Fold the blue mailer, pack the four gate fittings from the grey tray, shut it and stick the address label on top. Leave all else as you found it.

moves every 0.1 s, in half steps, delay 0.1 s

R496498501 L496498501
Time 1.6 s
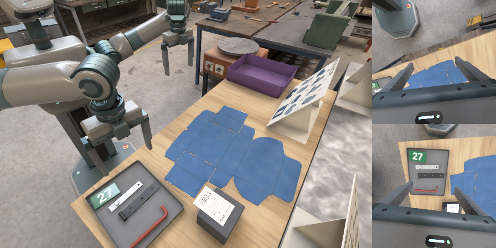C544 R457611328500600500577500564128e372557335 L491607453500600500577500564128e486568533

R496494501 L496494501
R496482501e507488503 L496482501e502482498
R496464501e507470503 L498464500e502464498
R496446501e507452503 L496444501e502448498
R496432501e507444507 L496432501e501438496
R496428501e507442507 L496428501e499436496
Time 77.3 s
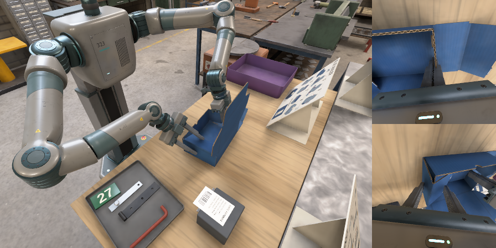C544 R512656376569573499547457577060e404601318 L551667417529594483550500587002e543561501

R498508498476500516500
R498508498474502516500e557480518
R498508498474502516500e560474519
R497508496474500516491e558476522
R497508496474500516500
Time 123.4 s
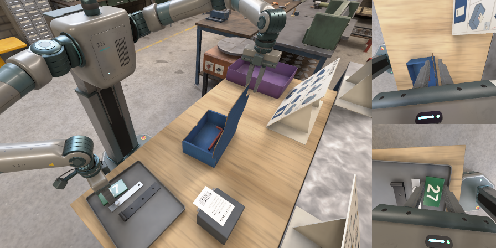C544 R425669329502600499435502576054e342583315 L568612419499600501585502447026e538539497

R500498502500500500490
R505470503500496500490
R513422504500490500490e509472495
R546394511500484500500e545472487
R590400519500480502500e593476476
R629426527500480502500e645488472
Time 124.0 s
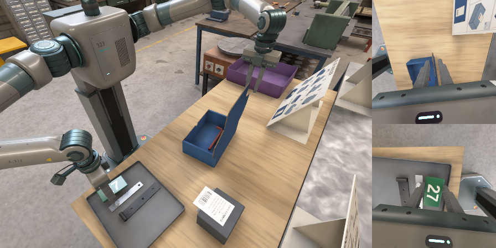C544 R427660329502600499432502573054e343580314 L568612419499600501585502447026e538539497

R654448529500480502500e672490476
R665458532500480502500
R665458532498480500500
R664460538498480498500
R660462544498480498500
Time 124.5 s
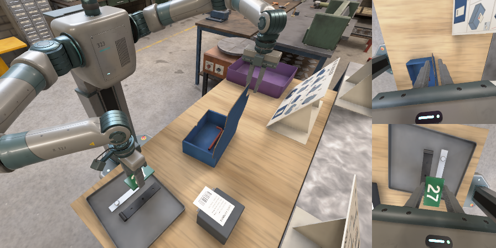C544 R457649334500600500422499563054e375577310 L569613419499600501585502447026e538539497

R655470561500482498500
R646476581500486500500e662488540
R631484604
R616490624
R602496638
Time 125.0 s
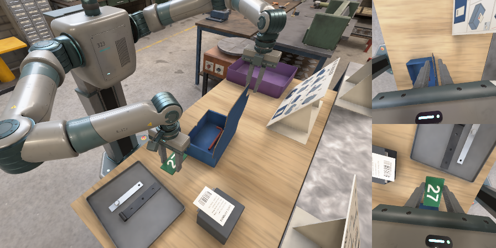C544 R488643347499600500416499554054e408575316 L568612419499600501585502447026e538539498

R595500645e634502571
R591502648
R589502648
R589502648
R589502646
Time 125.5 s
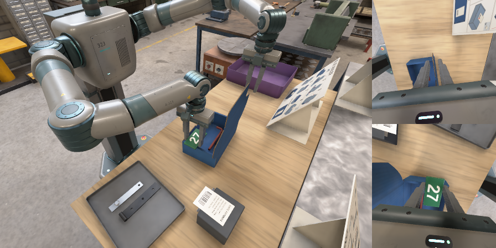C544 R508644375499600500415499553054e436575331 L568612419499600501585502447026e538539498

R573502622e595502591
R544500578e558500560 Le501508492
hold
hold
R498498500
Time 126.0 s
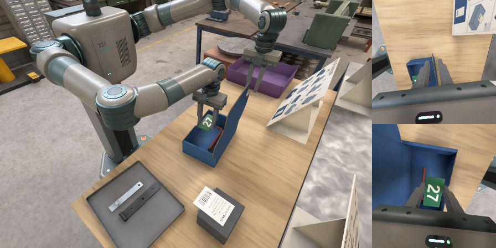C544 R521644397499600499415500553054e453575347 L569612419499600501585502447026e538539498

hold
hold
R493536497
R489578494500498498500
R487614492
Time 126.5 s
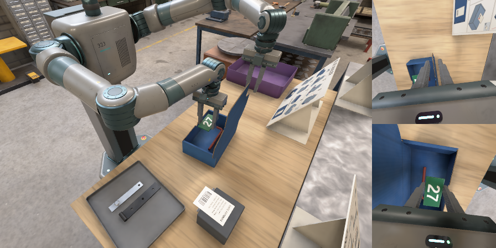C544 R521645397500600500415500553054e453576347 L569612419499600501585502447026e538540498

R491622493
R495600497
R498572500500500500500
R498536502
R496516503
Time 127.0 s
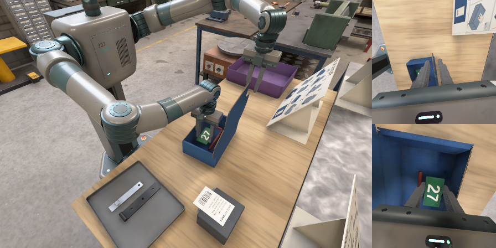C544 R520667396500600500415500553054e451589347 L569612419499600501585502447026e538540498

hold
hold
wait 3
R496498499
R495498497
hold
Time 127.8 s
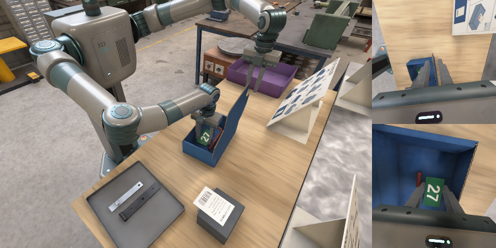C544 R520669396500600500415500553054e451591347 L569612419499600501585502447026e538540498

hold
hold
hold
R498498500500500500510
Re503496504
hold
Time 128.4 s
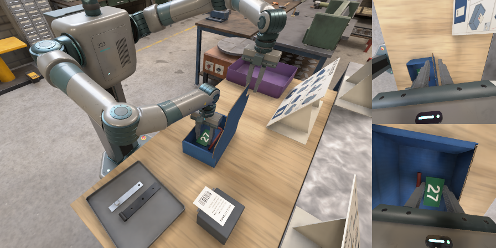C544 R520669396500600500415500553054e451591347 L569612419499600501585502447026e538540498

hold
R495468497
R491416491
R483368480
R471344470e477408465
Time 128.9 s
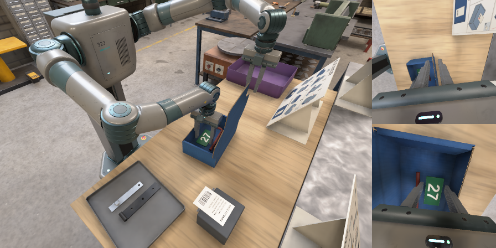C544 R520665395500600500415500553064e451588346 L569612419499600501585502447026e538539498

R448364449500502500500 Le499506492
R416408424500506500500
R390454399500508502480
R373486386500510502500
R367498381500510502500
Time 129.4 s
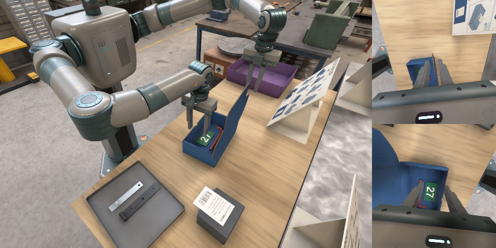C544 R508642384501600499416501555050e439573334 L569612419499600501585502447026e538539498

R365504381500510502500
R367504383500510502500
R369506382500508502500
R372508378500510502500e345502449
R377512371500510502500
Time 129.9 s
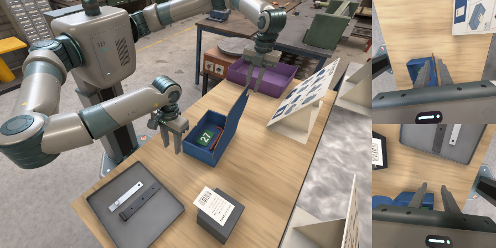C544 R482642360501600500420501560044e409575316 L568612419499600501585502447026e538539498

R387516365500510502500
R394522362500508502500
R408538370498508500500
R422564388498508500500
R445568419
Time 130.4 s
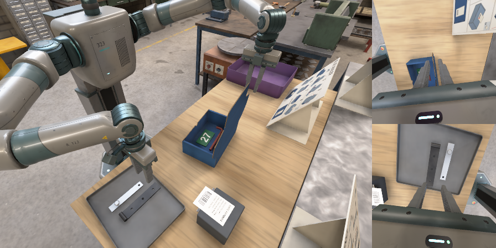C544 R460646332500600500424500565044e377577310 L568612419499600501585502447026e538539498

R469548454
R487522480
hold
hold
hold
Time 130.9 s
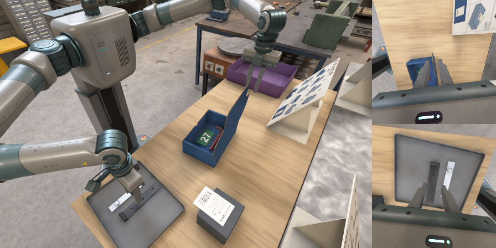C544 R453655321500600500426500567044e369580310 L568612419499600501585502447026e538539498

hold
hold
R501496504
R503496506
hold
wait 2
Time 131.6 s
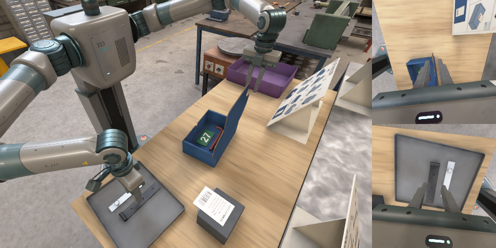C544 R453655322500600500426500567044e369580310 L568612419499600501585502447026e538539498

hold
R505534505500502500500e514508500
R511568508500504500500
R511582508
R509572505
R505544503
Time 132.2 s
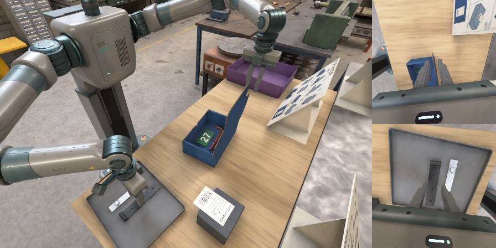C544 R455663322500600500427500568044e371583310 L568612419499600501585502447026e538539498

hold
R498504502500500500500
hold
R498498502
hold
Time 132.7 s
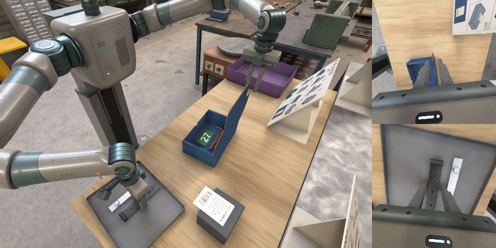C544 R455669322500600500427500568044e372585310 L568612419499600501585502447026e538539498

R498498502500500500460
R498498502500500500460
R498498502500500500467
hold
R505468505500496500500
R514418510500490500500
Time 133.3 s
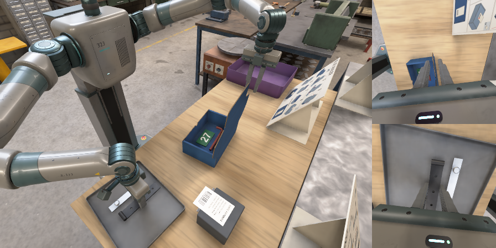C544 R455669322500600500427500568034e372585310 L568612419499600501585502447026e538539498

R542382526500484498500
R580382549500480500500e589458503
R614404572500480500500e633462510
R635424587500480500500e655466519
R639442600500482500500
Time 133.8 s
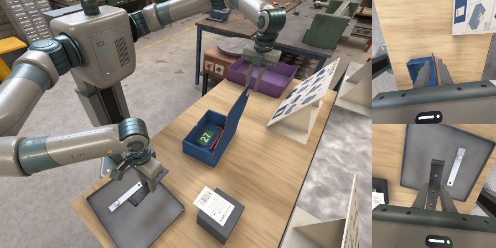C544 R468650330500600501419500559034e383579311 L568612419499600501585502447026e538539498

R631454614500486500500
R621468629
R608480641
R602490650500498498500e641498564
R598498653e641498574
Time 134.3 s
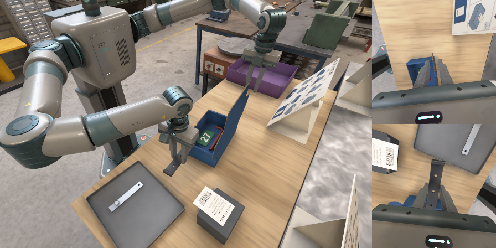C544 R494643354499600500415499553034e414575318 L568612419499600501585502447026e538539498

R596500655
R594502656
R592502656
R592500654500500498500
R576500628e600502598
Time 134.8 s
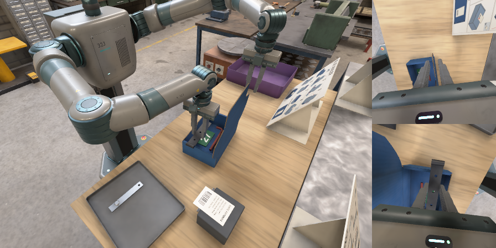C544 R514644385499600500415499553034e441576335 L569612419499600501585502447026e538539498

R547498582
hold
hold
R498496498
hold
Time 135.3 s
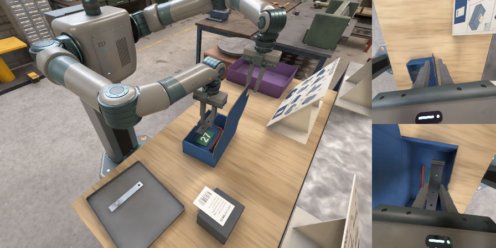C544 R522644399500600500415500553034e454576348 L569612419499600501585502447026e538539498

R498504500
R498538500
R498576500
R496604499
R496608501
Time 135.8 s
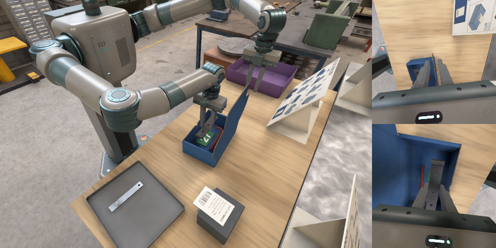C544 R522652399500600500415500553034e454579348 L569612419499600501585502447026e538539498

R496588501
R496562501
R496532501
hold
hold
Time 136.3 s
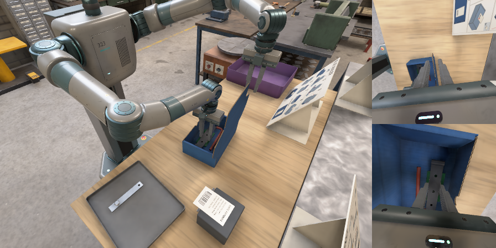C544 R522667399500600500415500553034e453590349 L569612419499600501585502447026e538539498

hold
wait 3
R496496499e502494502
hold
hold
hold
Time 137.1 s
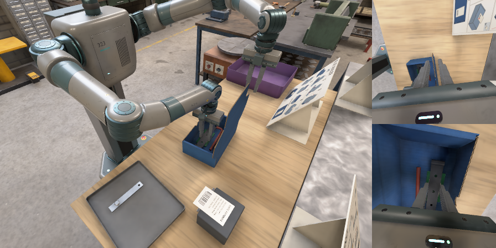C544 R522667399500600500415500553034e453589349 L569612419499600501585502447026e538539498

hold
R498498498500500500510
R498498498500500500509
hold
R496498501
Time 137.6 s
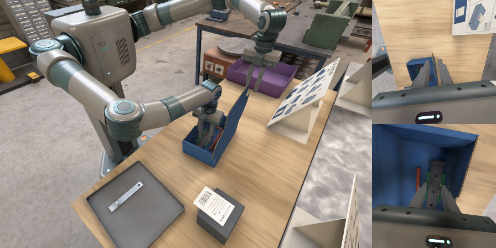C544 R522667399500600500415500553043e453589349 L569612419499600501585502447026e538539498

R495470497
R491422491
R483376482
R470354472
R443372456500502500500e453428446
R410416437500506500500e426452426
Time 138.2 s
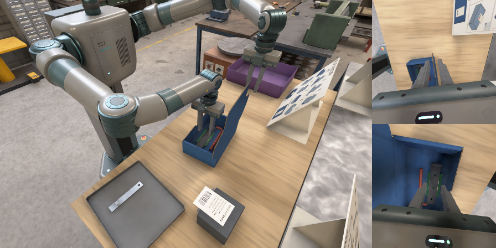C544 R520652396500600500415500553043e451580345 L569612419499600501585502447026e538539498

R381458421500508502491e398474412
R363486411500508502500e380496405
R357498410500508502500e371504408
R355504411500508502500e362506416
R355504411500508502500e355504423
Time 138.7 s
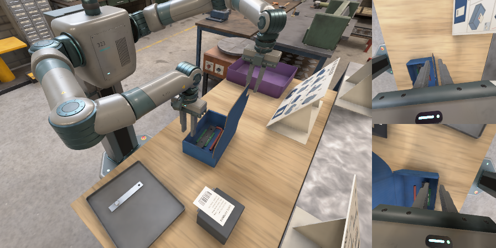C544 R498641381501600500418501557034e431574328 L569612419499600501585502447026e538539498

R355504411500508502500
R359506408500508502500
R362508406500508502500
R367512399500508502500
R376514389500508502500
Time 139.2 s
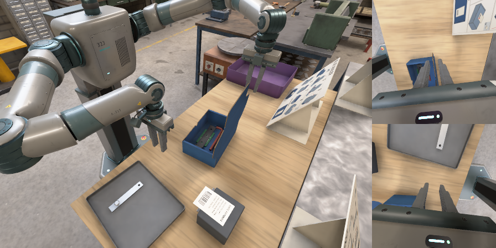C544 R470642362501600500421501561034e400575314 L568612419499600501585502447026e538539498

R387518380500508502500e344502485
R398520372500508502500
R411536380500508502500
R428560396
R448568427498504502500
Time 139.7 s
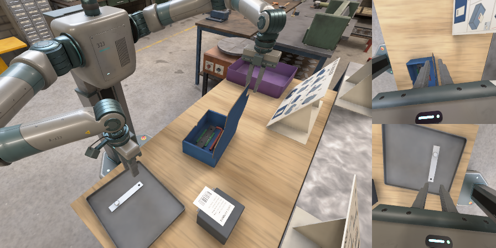C544 R448646338501600501424500565034e367576310 L568612419499600501585502447026e538539498

R469548458
R487522484
hold
hold
hold
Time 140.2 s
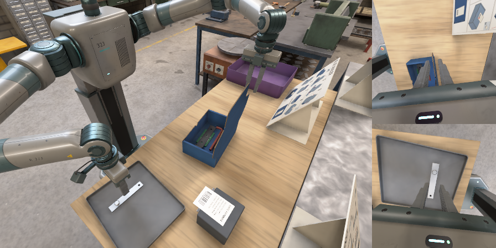C544 R441655328500600500425499567034e358579311 L568612419499600501585502447026e538539498

hold
hold
R501498504
R503498506
hold
hold
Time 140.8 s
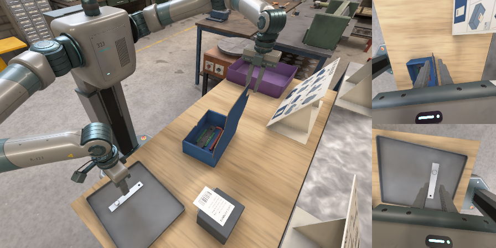C544 R441655328500600500425500567034e358579311 L568612419499600501585502447026e538539497

hold
hold
R500532500500502498500
R500566498
R500582498
R500570498
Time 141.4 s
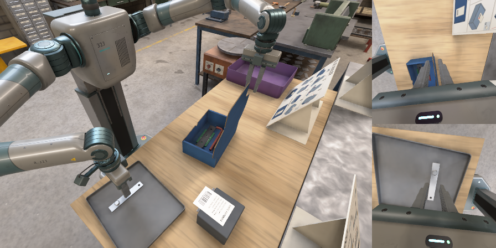C544 R442662328500600500426500567034e359581311 L568612419499600501585502447026e538539498

R500542500
R499520504
hold
hold
hold
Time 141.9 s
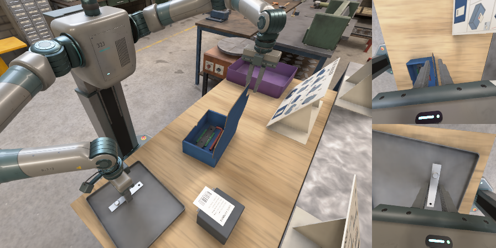C544 R442669328500600500426500567034e359585311 L568612419499600501585502447026e538539498

hold
R500498502500502500466
hold
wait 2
R505470503500496500500
R513418506500492500500e512468496
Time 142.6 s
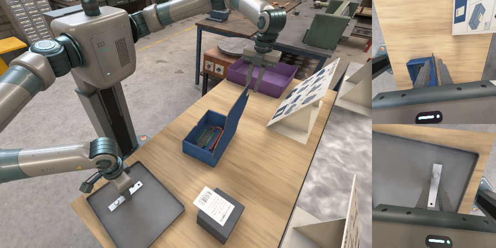C544 R442669328500600500427500568023e359585311 L568612419499600501585502447026e538539498

R545388513500488500500e545458493
R589390527500486500500e594462492
R627414537500484500500e639476495
R652434544498484500500e666478503
R659444551498484500500
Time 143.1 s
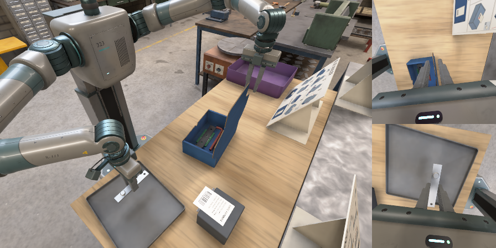C544 R453653331500600501422500562023e370579310 L568612419499600501585502447026e538539498

R657450561498484500500
R648458581500486498500
R635470601
R621480619e651494552
R609490635e644494559
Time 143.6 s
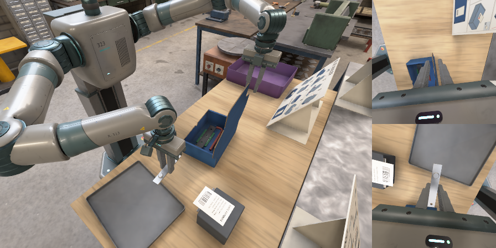C544 R484644344500600500416499554023e404576315 L568612419499600501585502447026e538539498

R601496645e642494568
R595500649
R591500650
R591502650
R591502650
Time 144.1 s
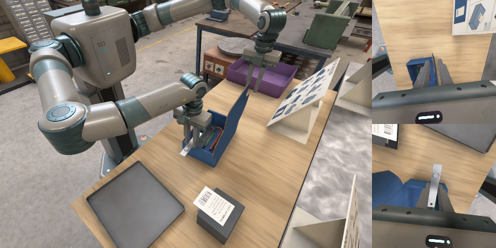C544 R506643372500600500415500553023e432575329 L569612419499600501585502447026e538539498

R591500650e622504613
R575500624e596498597
R546498580e561500566
hold
hold
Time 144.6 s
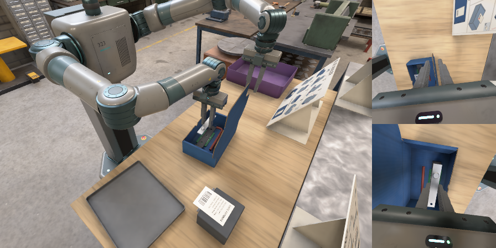C544 R523644399500600500415500553023e454575348 L569613419499600501585502447026e538539498

hold
hold
hold
hold
R496496499
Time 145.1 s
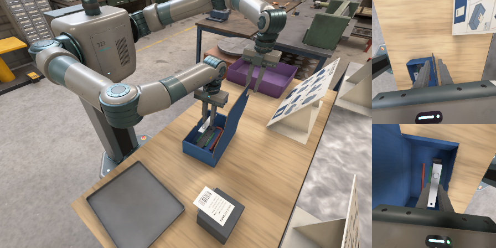C544 R523644400500600500415500553023e455575349 L569612419499600501585502447026e538539498

hold
hold
hold
hold
R498536500
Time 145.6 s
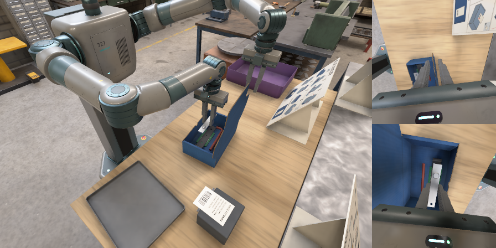C544 R523644400500600500415500553023e454575349 L569612419499600501585502447026e538539498

R498576500
R496606501
R498606500
R498584500
R496558501e501530506
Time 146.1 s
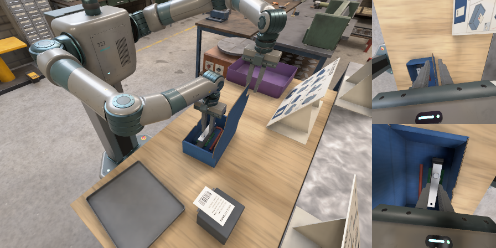C544 R523660400500600500415500553023e454584349 L569612419499600501585502447026e538539498

R496530501e503516506
hold
hold
R498500498
hold
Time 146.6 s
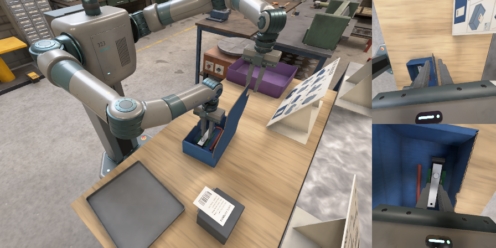C544 R523666400500600500415500553023e454588350 L569612419499600501585502447026e538539498

hold
hold
R496498501500500500510
hold
hold
hold
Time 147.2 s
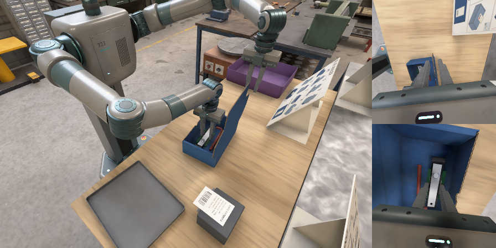C544 R523666400500600500415500553033e454588350 L569612419499600501585502447026e538539498

R498490498
R493448493
R490402487
R485366478
R481354468e484416472
R475364441
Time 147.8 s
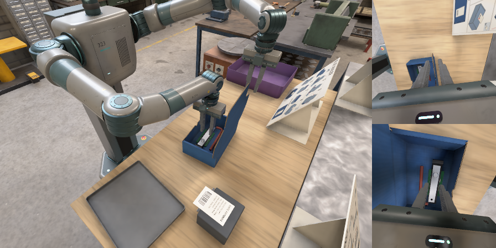C544 R522654398501600500415500553033e453582347 L569612419499600501585502447026e538539498

R469378418500500500492
R462392397
R459400387
R458406381
R461408378e437450455
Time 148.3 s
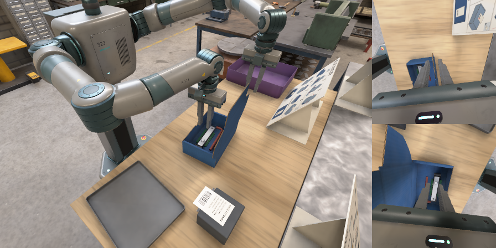C544 R516630382501600500415501553025e443568337 L569612419499600501585502447026e538539498

R477416378
R503424376500500502500
R543448384501500504500
R574470398
R567488433
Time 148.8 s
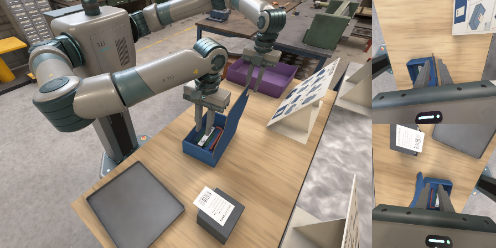C544 R514613357500600501415499553025e434559331 L568612419499600501585502447026e538539498

R541494465
hold
hold
hold
R498500500500500500500
